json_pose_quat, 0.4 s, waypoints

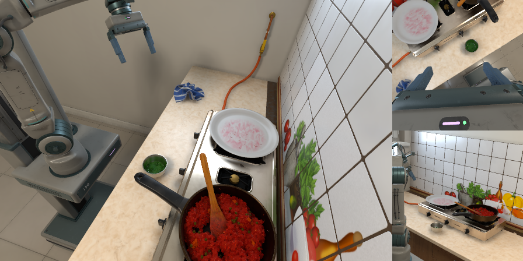R 339 219 405, 45 -25 -86, -46 -89 1, 110. Camera 686 -370 721, -14 69 -71, 96 27 7
{"arm": {"position": [0.339, 0.219, 0.405], "rotation": [0.070, 0.936, -0.229, 0.257], "gripper": 0.110}}

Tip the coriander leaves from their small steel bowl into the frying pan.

{"arm": {"position": [0.371, 0.154, 0.252], "rotation": [0.115, 0.891, -0.279, 0.338]}}
